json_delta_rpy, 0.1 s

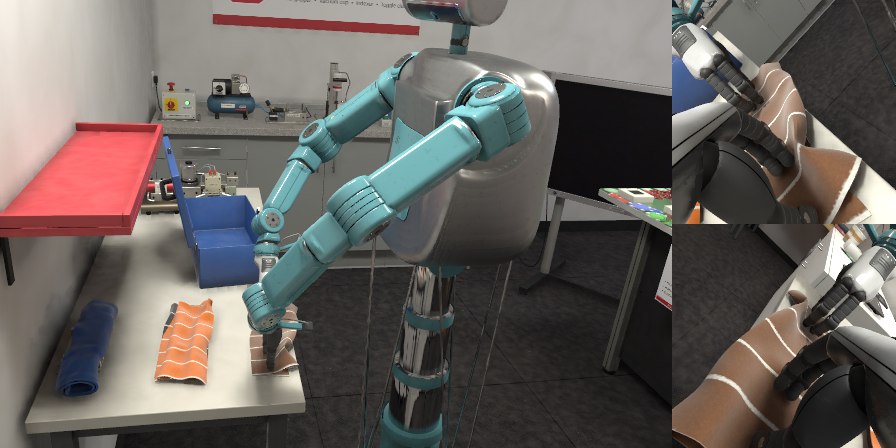R 385 -70 17, 0 1 -100, 11 99 1, 42, tips 15 18 124, 21 75 125, 4 76 125. L 403 119 17, 0 -2 -100, 10 100 -2, 42, tips 16 -19 124, 21 -75 125, 4 -76 125. Base. Camera 512 1192 768, -20 -91 -37, -98 19 6

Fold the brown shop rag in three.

{"right": {"position": {"x": 1.0, "y": 0.6, "z": 1.4}}, "left": {"position": {"x": 0.5, "y": 0.1, "z": 1.7}, "rotation": {"roll": 0.2, "pitch": -0.1, "yaw": 0.1}, "grip": 0.43, "thumb": {"thumb_x": -0.2, "thumb_y": 1.0, "thumb_z": 0.3}}}
